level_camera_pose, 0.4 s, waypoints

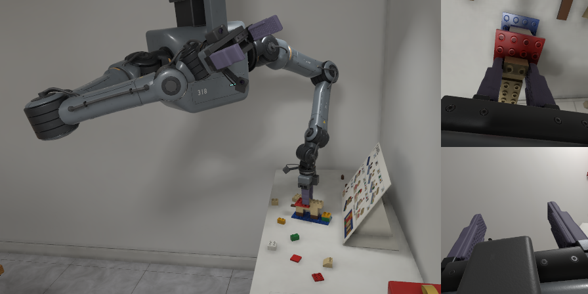R 58 40 656, 56 -23 -80, -71 36 -60, 94. L 297 760 1364, -1 100 0, 52 0 85, 36. Base. Camera 848, -3 34 94, 100 10 0
R514510414556477420429536440094 L574690591499600500552500585036 B500500500

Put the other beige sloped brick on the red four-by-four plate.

L574688591500600499553500585043
